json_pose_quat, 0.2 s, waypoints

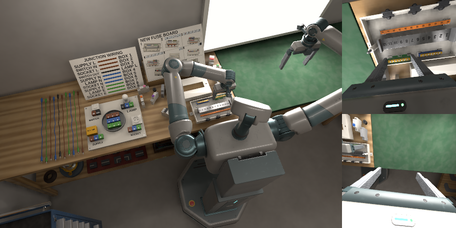R 416 -452 351, 0 0 -100, 0 -100 0, 128. L 478 -99 40, 13 1 -99, -6 100 0, 83. Base. Camera -303 347 1408, 46 -6 -88, -19 -98 -3
{"right": {"position": [0.416, -0.452, 0.351], "rotation": [0.001, -1.000, 0.000, 0.001], "gripper": 0.128}, "left": {"position": [0.478, -0.099, 0.040], "rotation": [0.066, -0.030, 0.997, 0.001], "gripper": 0.083}, "base": [0.000, 0.000, 0.000]}

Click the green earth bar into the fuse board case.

{"left": {"position": [0.478, -0.097, 0.040], "gripper": 0.074}}
